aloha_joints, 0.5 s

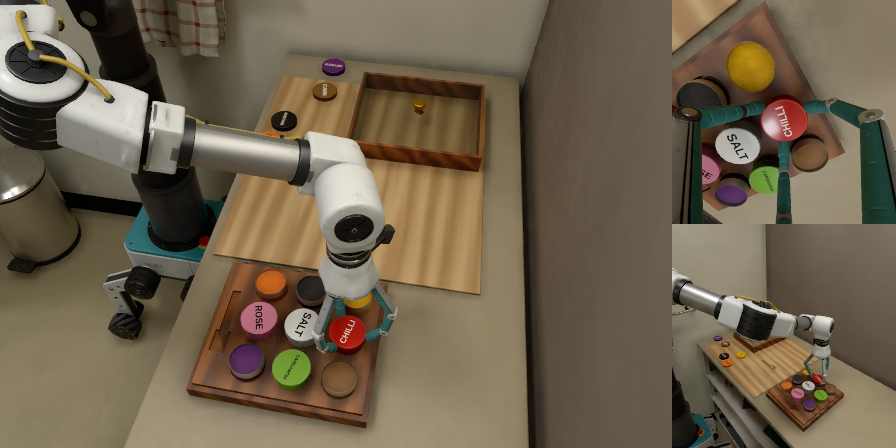R joints 63 57 -85 74 78 -69 80, 582 -517 62, 1 -4 -100, 48 -88 4, 52, tips 0 -32 197, 27 17 198, -30 17 199. Torso joints 518. Base. Camera 650 -950 870, -12 62 -78, 98 19 -1
[1.101, 1.002, -1.476, 1.295, 1.359, -1.211, 1.395, 0.30, 0.000, -0.032, 0.197, 0.027, 0.017, 0.198, -0.030, 0.017, 0.199, 0.518, 0.000, 0.000, 0.000]

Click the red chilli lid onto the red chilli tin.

[1.085, 0.979, -1.474, 1.249, 1.363, -1.196, 1.371, 0.22, 0.000, 0.016, 0.179, -0.030, -0.018, 0.167, 0.030, -0.018, 0.167, 0.517, 0.000, 0.000, 0.000]
